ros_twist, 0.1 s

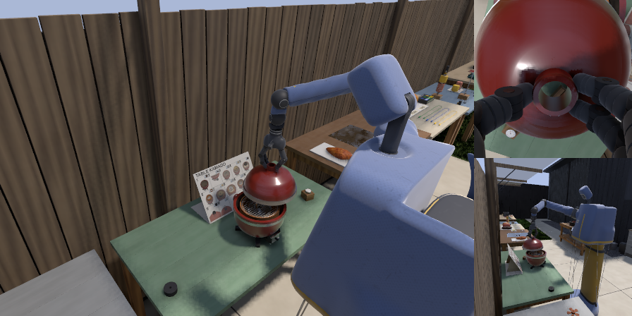R 675 -333 386, 0 0 -100, 94 34 1, 36, tips 0 -30 177, 15 30 179, -15 28 178. Base. Camera -162 720 1211, 62 -59 -51, -68 -74 3

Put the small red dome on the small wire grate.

twist: {linear: {x: -0.009, y: 0.037, z: -0.002}, angular: {x: 0.00, y: 0.00, z: 0.00}}
gripper: {position: 0.022}
thumb: {thumb_x: 0.000, thumb_y: 0.000, thumb_z: 0.000}
index: {index_x: 0.000, index_y: 0.000, index_z: 0.000}
middle: {middle_x: 0.000, middle_y: 0.000, middle_z: 0.000}
cmd_vel: {linear: {x: 0.000, y: 0.000}, angular: {z: 0.00}}
